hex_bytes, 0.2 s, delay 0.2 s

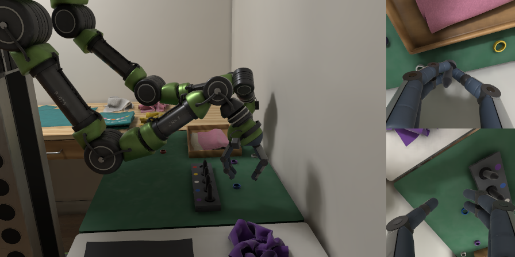R 126 407 793, 0 100 0, -94 0 35, 42, tips 0 -30 145, 12 29 147, -12 29 146. L 208 445 1196, 8 100 0, 30 -3 95, 4, tips 0 10 145, 12 -9 146, -12 -13 146. Base. Camera 509, -1 33 94, 100 2 0

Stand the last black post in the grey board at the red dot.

800800800800800800AAB80080080080080080080080080085A73B7B48077F8870FFF800800800800800800800800800800800800
